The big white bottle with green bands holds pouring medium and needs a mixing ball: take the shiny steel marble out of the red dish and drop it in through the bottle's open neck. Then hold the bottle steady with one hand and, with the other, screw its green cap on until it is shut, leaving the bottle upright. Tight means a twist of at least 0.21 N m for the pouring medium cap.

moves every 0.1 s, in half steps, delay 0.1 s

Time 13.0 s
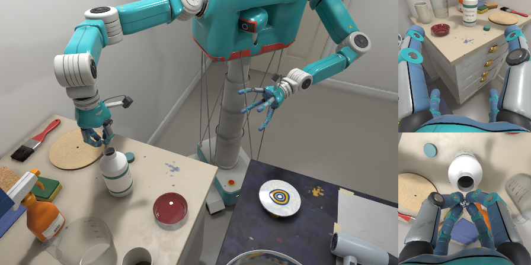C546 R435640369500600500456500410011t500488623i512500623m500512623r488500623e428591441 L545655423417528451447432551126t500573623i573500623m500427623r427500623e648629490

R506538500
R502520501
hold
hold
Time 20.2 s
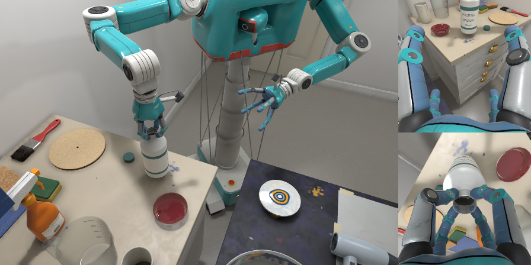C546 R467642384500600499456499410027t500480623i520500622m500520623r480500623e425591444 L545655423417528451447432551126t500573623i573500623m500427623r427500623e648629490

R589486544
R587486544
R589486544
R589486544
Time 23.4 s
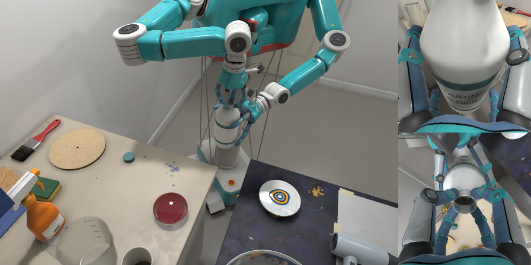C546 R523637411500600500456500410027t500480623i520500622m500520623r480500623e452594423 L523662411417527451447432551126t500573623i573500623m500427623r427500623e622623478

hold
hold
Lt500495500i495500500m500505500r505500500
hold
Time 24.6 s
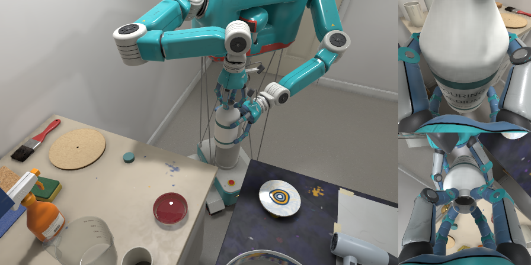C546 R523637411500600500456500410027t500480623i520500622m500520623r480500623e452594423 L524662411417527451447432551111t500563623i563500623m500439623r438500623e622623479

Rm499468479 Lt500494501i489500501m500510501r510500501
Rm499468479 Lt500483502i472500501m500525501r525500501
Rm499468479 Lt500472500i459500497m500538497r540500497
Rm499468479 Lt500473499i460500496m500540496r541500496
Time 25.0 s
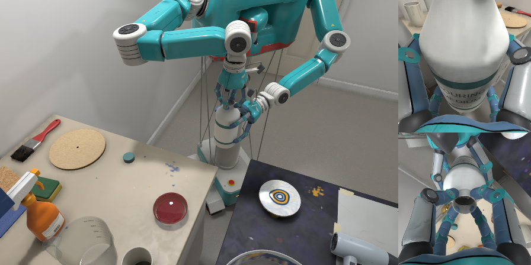C546 R523637411500600500456500410027t500480623i520500622m500520623r480500623e452594423 L524662411417527451447432551105t500560624i560500623m500442624r440500624e622623478

R499494502m499468479 Lt500474499i461500496m500539495r540500495
Rm499468479 Li461500496
Rm498468479 Lt500475499r540500495
Rm498468479 Lt500474499i461500495m500540494r540500494
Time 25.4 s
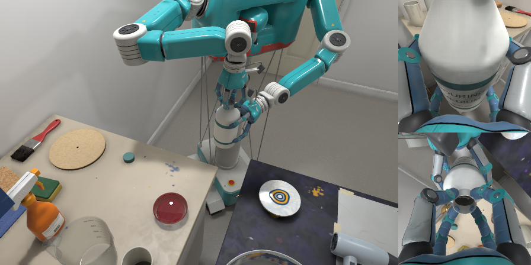C546 R523637411500600500456500410027t500480623i520500623m500520623r480500623e452594423 L523662411417528451447432551103t500558623i558500623m500442624r442500624e622622478

Rm498468479
R499496502t500518491i477500487m499475486r524500487
Rt500506498i491500497m500491497r509500497
Rt500499500i501500500m500501500r499500500
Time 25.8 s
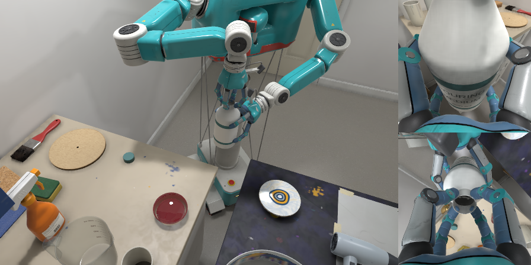C546 R523637411500600500456500410027t500480623i520500623m500520623r480500623e452595423 L523662411417528451447432551103t500558623i558500623m500442624r442500624e622622478

Rt500498500i502500500m500502500r498500500
Rt500497499i503500499m500503499r497500499
Rt500497499i503500499m500504499r496500499
Rt500489499i512500500m500511500r489500500
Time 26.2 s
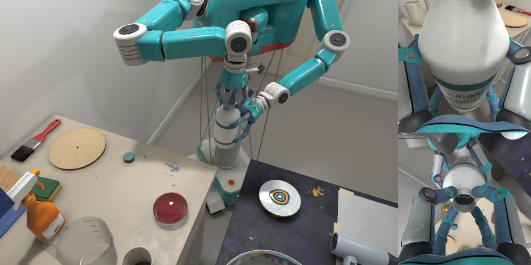C546 R523637411500600500456500410033t500476624i523500623m500522623r477500623e452594423 L524662411417528451447432551103t500558623i558500623m500442624r442500624e622623478

Rt500489499i512500500
Rt500492500i508500500
Rt500498500i503500500m500504500
hold
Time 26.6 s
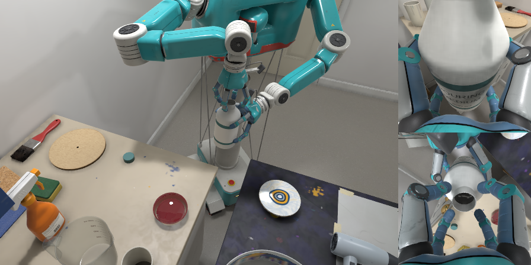C546 R523637411500600500456500410053t500466623i534500623m500532623r467500623e452594423 L524662411417527451447432551103t500558623i558500623m500442624r442500624e622623479

hold
hold
hold
R497492503
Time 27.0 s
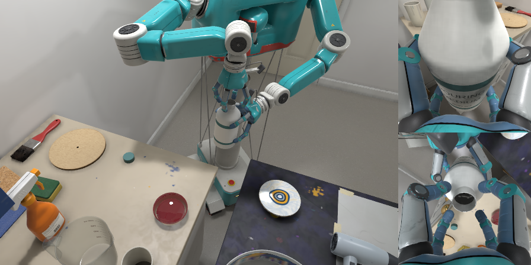C546 R523637411500600500456500410054t500466623i534500623m500534623r467500623e452594423 L524662411417527451447432551103t500558623i558500623m500442624r442500624e622623479

R487466502
R473440501500498500500
R443436496500496500500 L499494504
R415454492500494500500
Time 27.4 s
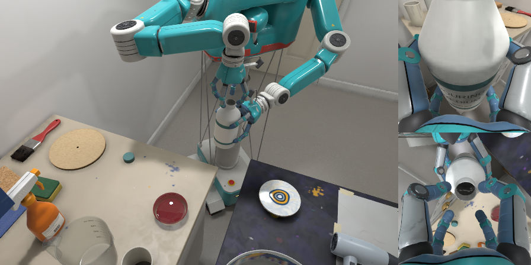C546 R519629410500600500457500410054t500466623i534500623m500534623r466500623e447589426 L524662411417527451447432551103t500558623i558500623m500442624r442500624e622623479

R400492492500494500500
R401528490500492500500
R407550490500492500500
R412558489500494500500
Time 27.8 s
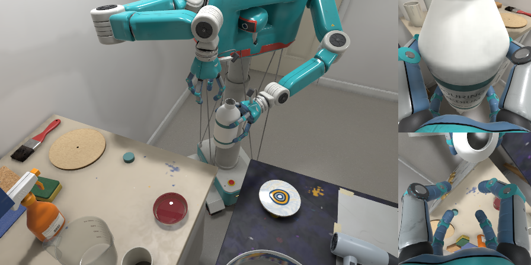C546 R498630408501600500462500408054t500466623i534500623m500534623r466500623e430584439 L523662411417527451447432551103t500558623i558500623m500442624r442500624e622623479

R412562489499494502500
R412562489500492500500
R409562491500492500500
R409562491500494500500
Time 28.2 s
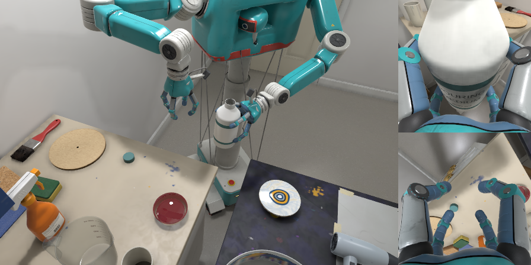C546 R481642405500600500466500406054t500466623i534500623m500534623r466500623e423580448 L524662411417527451447432551103t500558623i558500623m500442624r442500624e622623479

R412560489498494499500
R412562487498494499500
R412562487498494499500
R412562489499494502500
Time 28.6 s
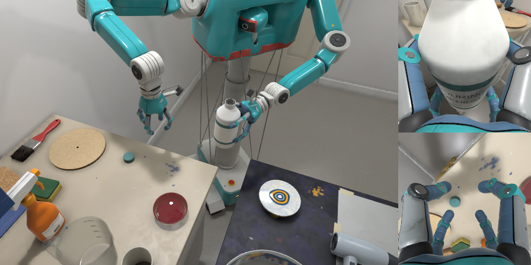C546 R462656402501600500471500404054t500466623i534500623m500534623r466500623e419576456 L524662411417527451447432551103t500558623i558500623m500442624r442500624e622623479

R412562489499492502500
R415560490500492500500
R429548492
R447534495498496499500
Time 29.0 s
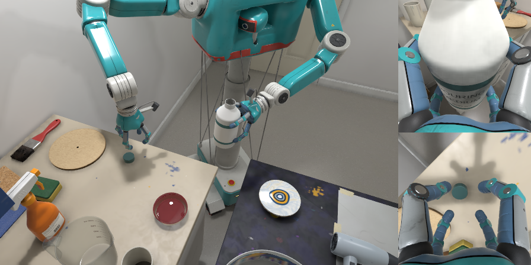C546 R443670400500600501476501403054t500466623i534500623m500534623r466500623e418579457 L524662411417527451447432551103t500558623i558500623m500442624r442500624e622623479

R471516498
hold
hold
hold
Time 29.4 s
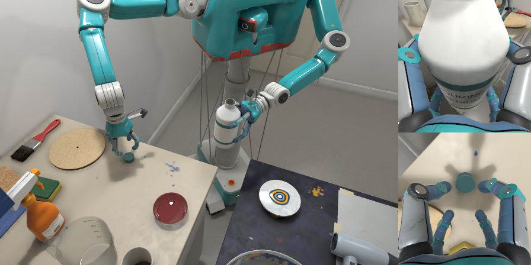C546 R435675399500600500478500402054t500466623i534500623m500534623r466500623e417581457 L524662411417527451447432551103t500558623i558500623m500442624r442500624e622623479

hold
R499502502
R502522501
R504542501
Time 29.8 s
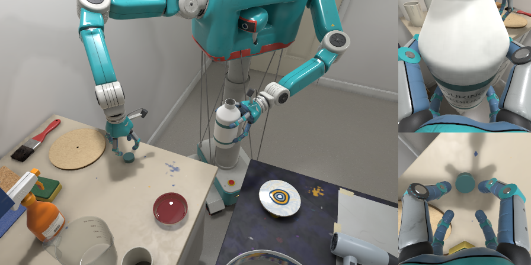C546 R435676399500600500478500402054t500466623i534500623m500534623r466500623e417583456 L524662411417527451447432551103t500558623i558500623m500442624r442500624e622623479

R502550501
R500548500e506534485
R501542502499500502500
R502530501
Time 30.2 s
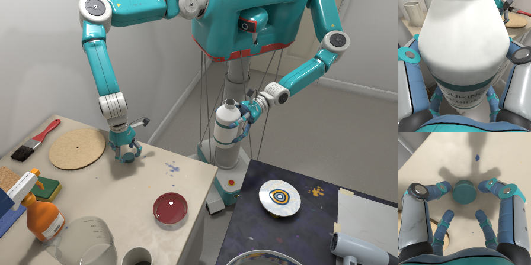C546 R436686399500600500478500402054t500466623i534500623m500534623r466500623e418589455 L523662411417527451447432551103t500558623i558500623m500442624r442500624e622623479

R499516502
hold
R499498502
hold
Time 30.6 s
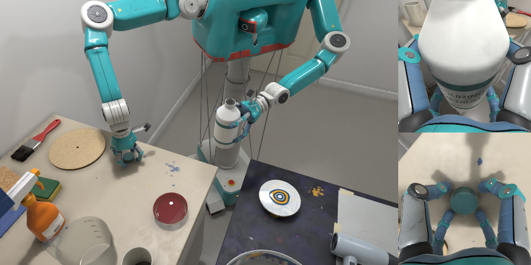C546 R436691398500600500478500402054t500466623i534500623m500534623r466500623e419592453 L524662411417527451447432551103t500558623i558500623m500442624r442500624e622624479

hold
Rt500505500i495500500m500495500r505500500
hold
Rt500505500m500495500r505500500
